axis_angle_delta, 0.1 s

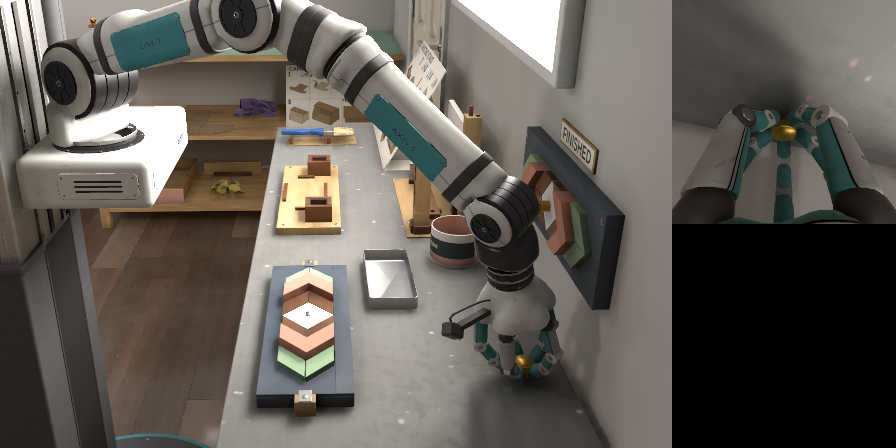R 705 -308 29, 23 14 -96, 45 86 24, 27, tips 0 -22 147, 21 -7 147, 13 17 147, -13 17 147, -21 -6 146. Base. Camera 437 -1163 622, 1 91 -41, 100 -1 0

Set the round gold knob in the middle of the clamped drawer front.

position: -1.2 0.5 0.1; rotation: 0.69 0.71 -0.11 0.1; gripper: 1.2; thumb: 0.0 0.8 -0.4; index: -0.9 0.3 -0.4; middle: -0.7 -0.9 -0.5; ring: 0.7 -0.8 -0.5; little: 0.7 0.3 -0.4
